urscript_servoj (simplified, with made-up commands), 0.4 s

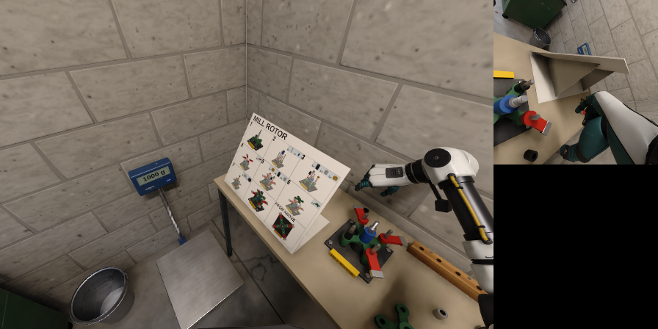R joints 23 54 91 82 -83 -73, 500 -444 198, 34 -12 -93, 32 95 0, 44, tips 16 6 124, 15 86 125, 6 43 75, -10 40 66, -21 40 60. Torso joints 434. Base. Camera 77 -9 696, 76 -3 -65, -4 -100 0
servoj([0.4082, 0.9342, 1.5937, 1.4310, -1.4411, -1.2746])
rq_move(138)
set_thumb([0.016, 0.006, 0.124])
set_index([0.015, 0.086, 0.125])
set_middle([0.006, 0.043, 0.075])
set_ring([-0.010, 0.040, 0.066])
set_little([-0.021, 0.040, 0.060])
set_torso([0.434])
set_base([0.000, 0.000, 0.0000])

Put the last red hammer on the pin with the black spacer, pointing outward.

servoj([0.2060, 0.9583, 1.5930, 1.3807, -0.9075, -1.5334])
rq_move(167)
set_thumb([0.016, 0.014, 0.124])
set_index([0.015, 0.080, 0.125])
set_middle([0.006, 0.043, 0.074])
set_base([0.000, 0.000, -0.0001])
